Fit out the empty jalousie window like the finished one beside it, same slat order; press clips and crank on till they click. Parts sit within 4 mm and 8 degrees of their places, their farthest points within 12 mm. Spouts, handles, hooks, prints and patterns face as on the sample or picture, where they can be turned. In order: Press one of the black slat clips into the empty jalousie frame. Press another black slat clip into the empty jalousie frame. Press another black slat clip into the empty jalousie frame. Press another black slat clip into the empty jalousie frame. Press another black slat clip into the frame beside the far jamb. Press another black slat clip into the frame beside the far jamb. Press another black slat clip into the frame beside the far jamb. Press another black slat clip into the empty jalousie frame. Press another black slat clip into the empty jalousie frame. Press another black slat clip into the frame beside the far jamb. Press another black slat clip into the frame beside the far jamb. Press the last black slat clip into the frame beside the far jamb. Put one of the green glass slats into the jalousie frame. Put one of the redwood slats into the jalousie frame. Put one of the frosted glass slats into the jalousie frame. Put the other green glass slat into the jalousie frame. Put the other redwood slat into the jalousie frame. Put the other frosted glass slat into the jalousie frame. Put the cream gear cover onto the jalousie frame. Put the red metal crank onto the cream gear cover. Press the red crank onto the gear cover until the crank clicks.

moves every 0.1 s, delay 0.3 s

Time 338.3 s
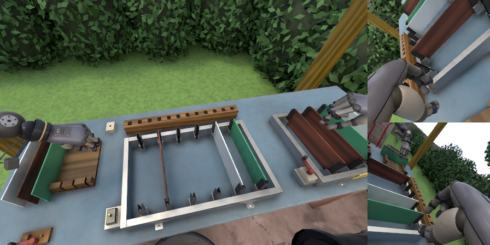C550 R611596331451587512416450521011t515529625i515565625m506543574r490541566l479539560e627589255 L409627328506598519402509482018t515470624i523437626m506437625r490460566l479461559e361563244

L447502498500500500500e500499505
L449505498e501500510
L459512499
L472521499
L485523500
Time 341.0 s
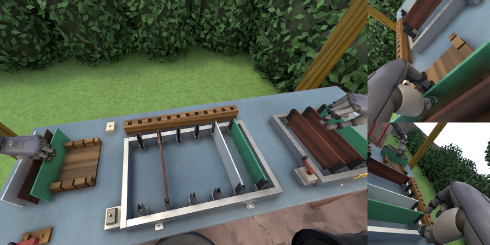C550 R611596331451587512416450521011t515529625i515565625m506543574r490541566l479539560e627589255 L366642326507598519402510483000t515461624i523446626m506446625r490460562l479460556e363569249

L500496500r500499497l500500498
L499493500
L500491500r500499498l500499498
L500492499
hold
Lr500499499l500499499
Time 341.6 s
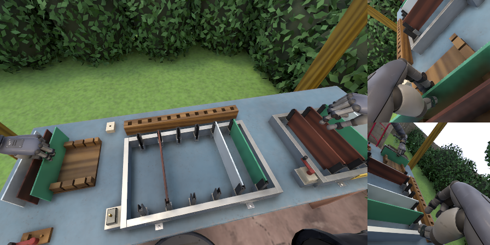C550 R611596331452587512416450521011t515529625i515565625m506543574r490541566l479539560e627589255 L366641326507598519402510483000t515461624i523446626m507446625r490459558l479460553e363568248

hold
hold
L500491500t502480492i498512495m498509496r499498499
L501483500
L503475500t503479492
L507471500
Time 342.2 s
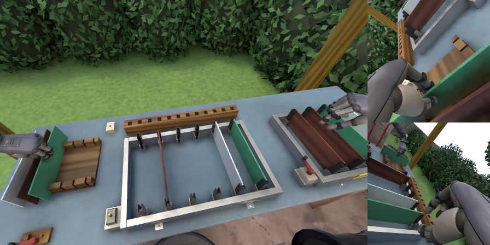C550 R611596331452587512416450521011t515529625i515565625m506543574r490541566l479539560e627589255 L366639326507598519402510483000t515461624i523446626m507446625r490458556l478458551e363567247

L521472500
L537478499499500500500
L547485499
L551491499e498492494
L553493499499500500500
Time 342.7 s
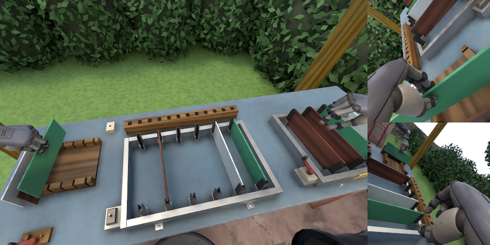C550 R611596331452587512416450521011t515529625i515565625m506543574r490541566l479539560e627589255 L369628326507598519402510482000t515462624i525447626m505446625r490457556l478458551e361563243

L552492500
L552493500
L552493499500501500500
L552492499
L552492500499500500500
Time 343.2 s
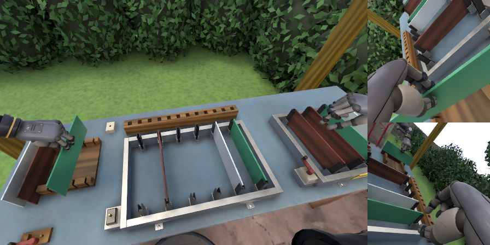C550 R611596331452587512416450521011t515529625i515565625m506543574r490541566l479539560e627589255 L398621326506598517402509482000t514462624i525447626m505446625r490457556l478458551e360560241

L552493500
L552493499e506501523
L552493499499500500500e507499526
L552492499e510500530
L552493499
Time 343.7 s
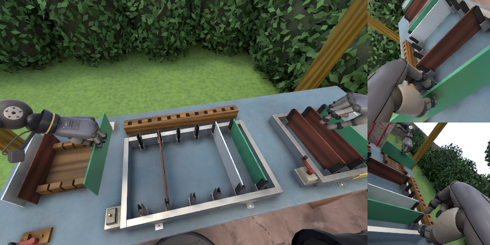C550 R611596331452587512416450521011t515529625i515565625m506543574r490541566l479539560e627588255 L428617326505599516402508483000t514462624i525447626m505446625r490457556l478458551e362562249

L552493499500500500500
L552493499499500501500
L551492499
L551492499e528499539
L551493499e530496538
